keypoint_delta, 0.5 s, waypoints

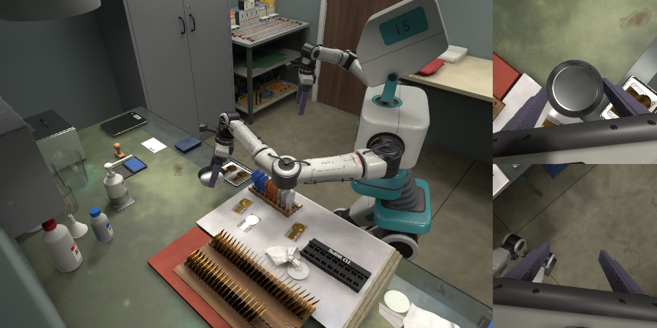R 228 739 1412, -11 99 0, 2 0 100, 100. L -159 837 1040, -33 94 -2, -4 0 100, 107. Base. Camera 942, -2 60 80, 100 3 0

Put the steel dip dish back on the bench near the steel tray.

R500500500500501500500501500 L459567517487499481512501504 B500500500
